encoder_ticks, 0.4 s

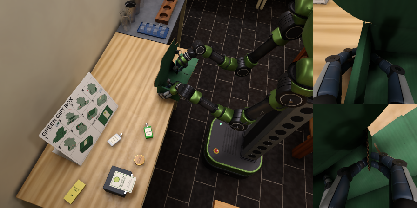R joints -13 16 104 22 -72 136, 637 -68 907, 32 -1 -95, -57 -80 -18, 0, tips 0 5 143, 12 20 144, -12 20 145. L joints -5 10 101 36 -70 75, 674 121 882, 72 5 -69, -3 -99 -10, 23, tips 0 21 145, 12 -19 147, -12 -19 147. Torso joints 577. Base. Camera 492 935 2089, 14 -51 -85, -95 -30 3
1905,2228,3232,2300,1231,3597,0,0,5,143,12,20,144,-12,20,145,1987,2162,3197,2453,1249,2898,23,0,21,145,12,-19,147,-12,-19,147,577,0,0,2048

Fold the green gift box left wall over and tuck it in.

1907,2226,3227,2306,1235,3594,0,0,21,132,12,8,141,-12,4,139,1981,2235,3164,2414,1122,2990,21,0,20,145,12,-19,147,-12,-19,146,577,0,0,2048
